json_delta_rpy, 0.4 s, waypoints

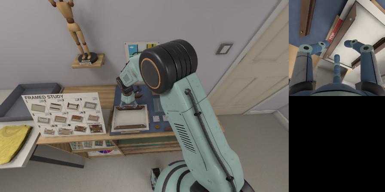R 467 282 87, 6 3 -100, -100 2 -6, 46, tips 0 -31 147, 27 15 146, -27 16 147. Base. Camera 43 204 737, 61 -4 -79, -7 -100 0

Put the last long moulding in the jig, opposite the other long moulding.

{"arm": {"position": {"x": 0.4, "y": -0.2, "z": -41.6}, "rotation": {"roll": 0.0, "pitch": 1.5, "yaw": 0.5}, "thumb": {"thumb_x": 0.0, "thumb_y": -0.1, "thumb_z": 0.0}, "index": {"index_x": -0.1, "index_y": -0.2, "index_z": -0.1}, "middle": {"middle_x": -0.1, "middle_y": 0.0, "middle_z": -0.1}}}
